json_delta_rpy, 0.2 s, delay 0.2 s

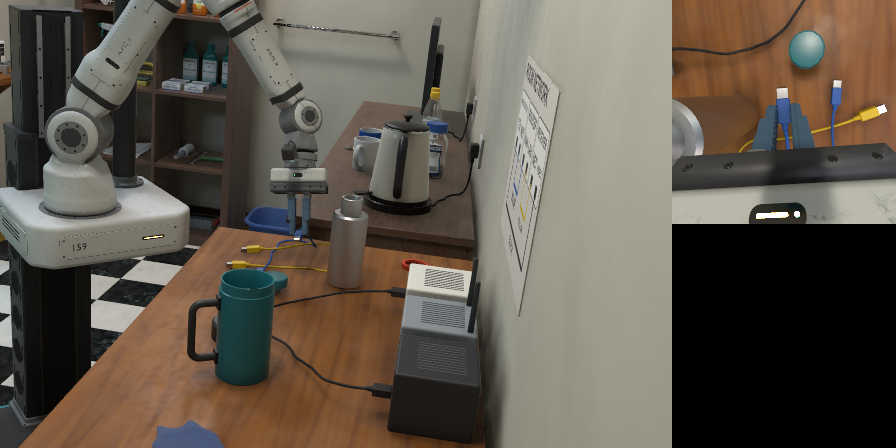R 400 321 106, 34 -16 -93, -67 -73 -12, 14. Base. Camera 1637 -554 627, -75 58 -31, 59 80 9

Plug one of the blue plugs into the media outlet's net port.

{"arm": {"position": {"x": -5.9, "y": 7.9, "z": 53.8}, "rotation": {"roll": 2.7, "pitch": 1.1, "yaw": 8.7}, "grip": 0.00}}
